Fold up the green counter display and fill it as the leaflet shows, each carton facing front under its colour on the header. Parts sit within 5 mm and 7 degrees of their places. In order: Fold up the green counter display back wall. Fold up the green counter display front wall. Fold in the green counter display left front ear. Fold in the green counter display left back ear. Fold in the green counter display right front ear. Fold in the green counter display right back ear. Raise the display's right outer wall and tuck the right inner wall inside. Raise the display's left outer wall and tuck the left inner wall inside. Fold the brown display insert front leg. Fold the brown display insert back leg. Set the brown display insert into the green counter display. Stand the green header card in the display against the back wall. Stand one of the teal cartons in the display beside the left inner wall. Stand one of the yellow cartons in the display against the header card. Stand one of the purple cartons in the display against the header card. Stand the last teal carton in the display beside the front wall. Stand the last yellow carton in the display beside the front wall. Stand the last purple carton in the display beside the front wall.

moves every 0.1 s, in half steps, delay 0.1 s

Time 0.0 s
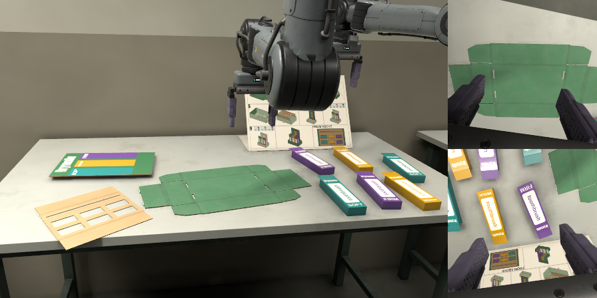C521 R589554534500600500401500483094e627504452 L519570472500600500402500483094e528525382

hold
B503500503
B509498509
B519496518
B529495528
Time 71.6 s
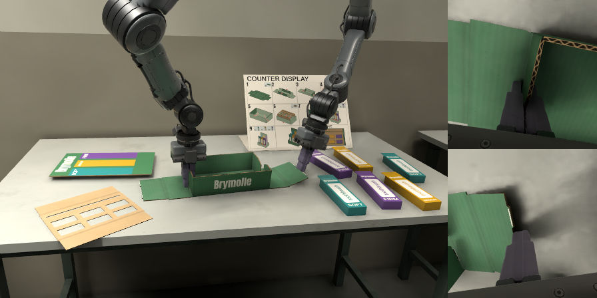C521 R563619521469595491590532528000e617506583 L476624493499600500596501529006e456509434

R467476490494502521500
R467482490499502504500
R472492492503500484500
R482498496508498472500
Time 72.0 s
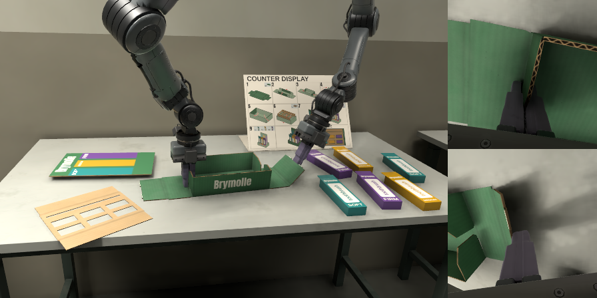C521 R558615520463592489588539526000e616507583 L476624493499600500596500529006e456509434

R484502497509498470500
R489502499506500481500e470514497
hold
hold
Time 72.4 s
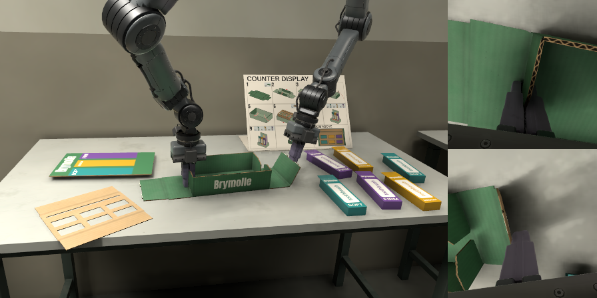C521 R556615519478597494593523528000e611509583 L476624493500600500596500529006e456509434

hold
R500500500
R498500501501500496500
R491498499503500484500
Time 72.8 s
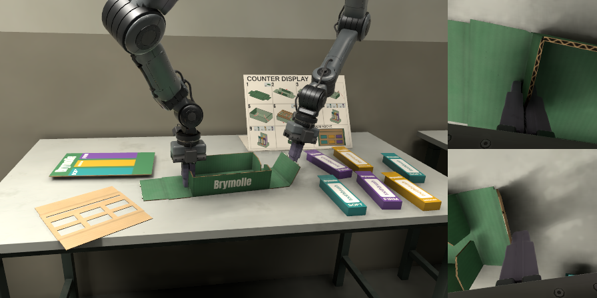C521 R556615519479598494593522528000e611509583 L476624493500600500596500529006e456509434

R483496499508500472500
R480494498510500472500
R480492498507500477500
R483488499504500486500
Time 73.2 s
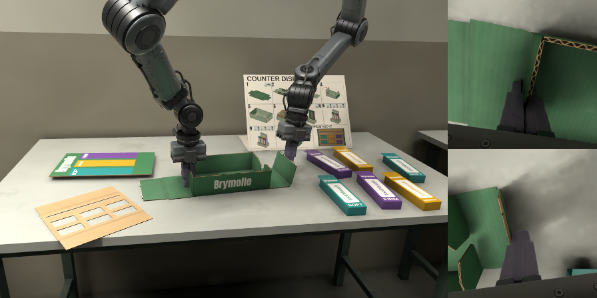C521 R552614518496600499596504529000e606516575 L476624493500600500596500529006e456509434

R482482497
R485482499500500500500
R489482499499500504522
R492482501497500511500
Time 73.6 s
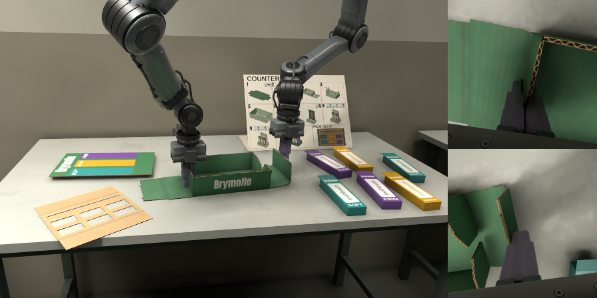C521 R549611517499600499596501529000e606517573 L476624493500600500596500529006e456509434

R494482500496500520540
R489484497495500529500
R479488494497500535540
R465492490502498537540
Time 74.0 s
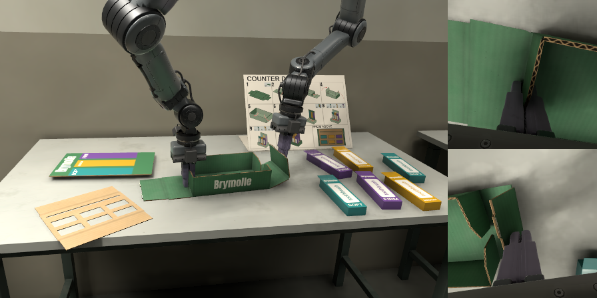C521 R546607517483598496594518529016e605511583 L476624493500600500596500529006e456509434

R456498489506498538523
R450506489510498537500
R448512488513496534488
R449510487516496528500
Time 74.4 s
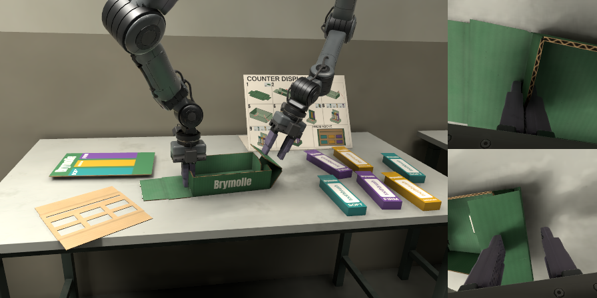C521 R536607514457590501585541532039e596514580 L476624493500600500596500529006e456509434

R455504492519498519500
R469506502524502503500
R483510512526506489504
R493510517523508486500
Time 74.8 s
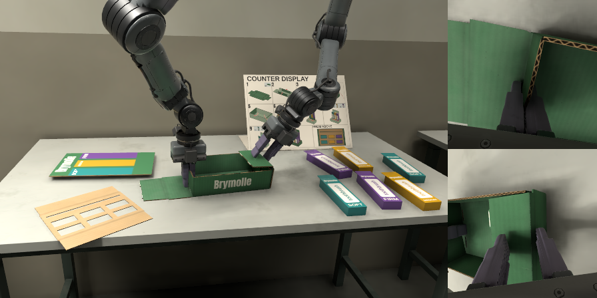C521 R528608513449585514581543540037e587520571 L476624493500600500596500529006e456509434

R497510516518508485500
R496512514516508486500
R496512514517508488500
R500512513517508488500
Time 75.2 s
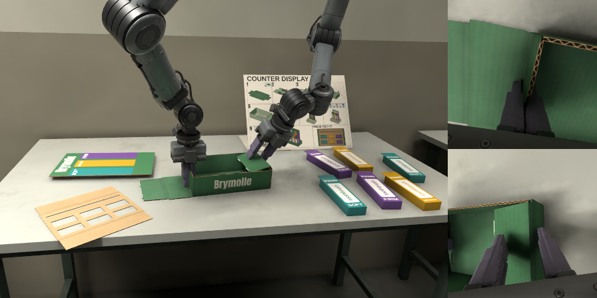C521 R526610516458586528587529540041e581522566 L476624493500600500596500529006e456509434

R499512511517508488500
R499512509515508489500
R499512509515508489500
R501518510521510487500
